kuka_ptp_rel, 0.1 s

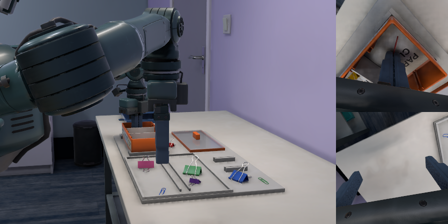R joints 109 40 -88 111 -71 98 -107, 393 -136 958, 0 0 -100, 0 100 0, 110. L joints 118 99 -115 105 87 -94 -43, 327 523 828, 0 0 -100, 76 65 0, 1. Torso joints 262. Base. Camera 377 -887 1157, 4 98 -18, 100 -4 0

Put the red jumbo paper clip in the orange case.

L: GRIP(13.6)
